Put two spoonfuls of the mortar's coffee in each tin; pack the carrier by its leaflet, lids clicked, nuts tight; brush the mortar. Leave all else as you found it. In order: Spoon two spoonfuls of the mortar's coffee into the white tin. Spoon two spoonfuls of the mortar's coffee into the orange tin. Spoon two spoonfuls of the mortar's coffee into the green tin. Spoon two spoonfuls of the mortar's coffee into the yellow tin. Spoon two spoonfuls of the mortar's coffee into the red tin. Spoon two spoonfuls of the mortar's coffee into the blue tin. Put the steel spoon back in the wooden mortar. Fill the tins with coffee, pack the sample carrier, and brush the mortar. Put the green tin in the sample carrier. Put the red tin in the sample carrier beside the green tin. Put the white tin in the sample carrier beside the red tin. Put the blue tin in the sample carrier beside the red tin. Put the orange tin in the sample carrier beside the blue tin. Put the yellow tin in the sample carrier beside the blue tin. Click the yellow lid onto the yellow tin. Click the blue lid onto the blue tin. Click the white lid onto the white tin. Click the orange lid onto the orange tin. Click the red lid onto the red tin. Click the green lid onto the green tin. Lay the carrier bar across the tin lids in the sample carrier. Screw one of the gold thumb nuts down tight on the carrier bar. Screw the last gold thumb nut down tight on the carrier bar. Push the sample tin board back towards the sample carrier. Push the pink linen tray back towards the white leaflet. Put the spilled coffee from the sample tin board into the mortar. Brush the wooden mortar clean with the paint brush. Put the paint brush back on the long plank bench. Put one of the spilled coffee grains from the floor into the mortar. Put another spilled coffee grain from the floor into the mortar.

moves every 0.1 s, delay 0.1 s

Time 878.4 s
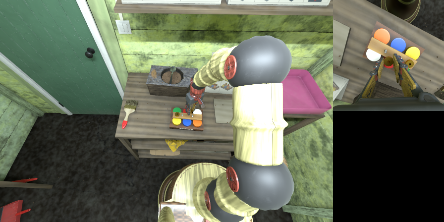C560 R545704366500600500415500447030e549552300 E502560

R502498499500488500500
hold
hold
hold
R505499495
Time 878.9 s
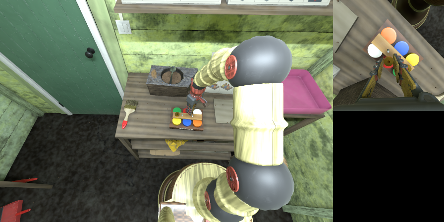C560 R546704366500600500424500435030e549552301 E502560

R509500490
R511502487500500500500
R511502488
R507504492
R502505498
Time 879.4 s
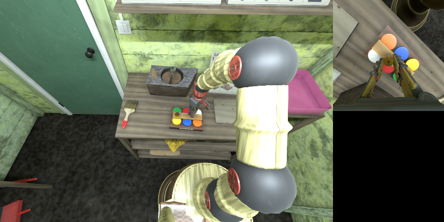C560 R550706362500600500424500435030e551552299 E502560

R500506500
R501504500
R501501499
hold
hold
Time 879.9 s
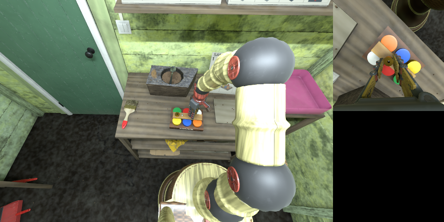C560 R550708361500600500424500435030e551553301 E502560

R501503499
R501507499500503500500
R501505499500522500500
R501501499500542500500
R501500499500551500500
